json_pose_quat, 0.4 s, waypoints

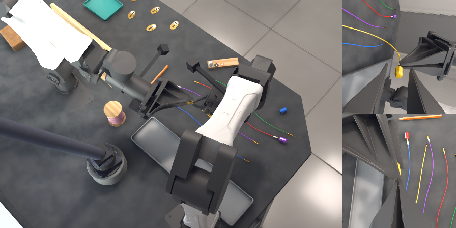R 257 -72 136, -21 49 -85, 93 38 -1, 2. L 247 -43 135, 35 -85 -39, 3 -40 92, 36. Camera -44 -473 1073, 22 40 -89, 77 -64 -9
{"right": {"position": [0.257, -0.072, 0.136], "rotation": [0.234, -0.537, -0.797, -0.149], "gripper": 0.002}, "left": {"position": [0.247, -0.043, 0.135], "rotation": [0.536, 0.825, 0.111, 0.140], "gripper": 0.036}}

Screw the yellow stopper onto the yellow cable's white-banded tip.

{"right": {"gripper": 0.000}, "left": {"position": [0.245, -0.043, 0.133], "rotation": [0.544, 0.705, 0.444, -0.094]}}
